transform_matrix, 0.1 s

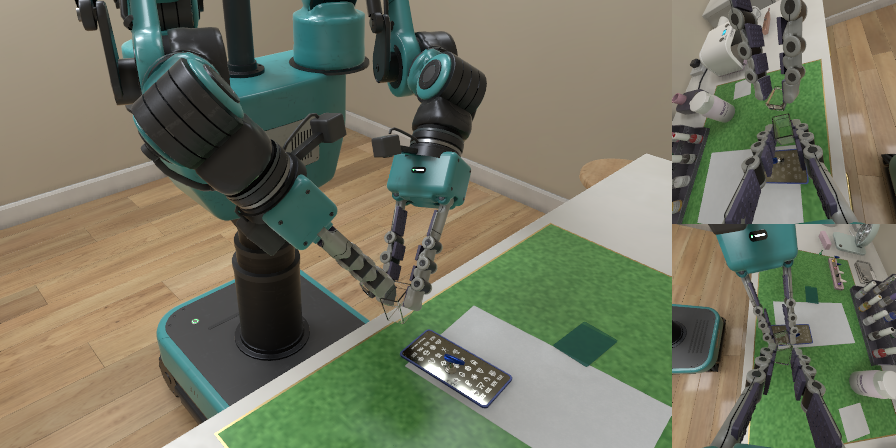R 609 -255 158, 19 59 -78, 98 -20 8, 22. L 615 -205 112, 32 -62 -72, -95 -22 -24, 23. Camera 950 -590 513, -65 55 -53, 65 76 0
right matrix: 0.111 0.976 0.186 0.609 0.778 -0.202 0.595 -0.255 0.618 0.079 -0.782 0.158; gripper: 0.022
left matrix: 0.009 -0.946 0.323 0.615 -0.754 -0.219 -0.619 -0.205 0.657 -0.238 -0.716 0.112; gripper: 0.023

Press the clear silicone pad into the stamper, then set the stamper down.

right matrix: -0.064 0.993 0.098 0.608 0.769 -0.014 0.640 -0.241 0.637 0.116 -0.762 0.156; gripper: 0.000
left matrix: -0.127 -0.965 0.229 0.617 -0.766 -0.051 -0.641 -0.211 0.631 -0.257 -0.732 0.111; gripper: 0.000
